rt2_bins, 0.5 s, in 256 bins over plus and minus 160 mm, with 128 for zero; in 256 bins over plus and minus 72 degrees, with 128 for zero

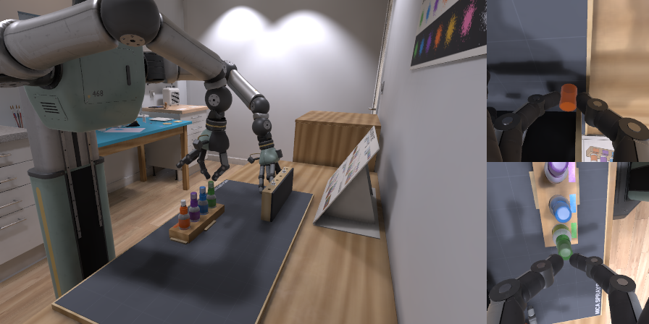R 419 77 150, -13 1 -99, -99 1 13, 6, tips 0 -14 145, 23 102 129, 0 9 147, -23 101 131. L 554 361 39, 34 -10 -94, 17 98 -4, 13, tips 0 17 144, 23 -86 142, 0 -14 146, -23 -87 141. Base. Camera 815 -634 440, -36 89 -29, 92 38 2

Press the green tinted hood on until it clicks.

0 128 128 124 128 128 128 255 128 132 128 128 128 128 128 126 128 128 128 128 128 128 128 128 128 128 254 128 128 128 128 132 131 128 128 128 128 125 127 128 128 128
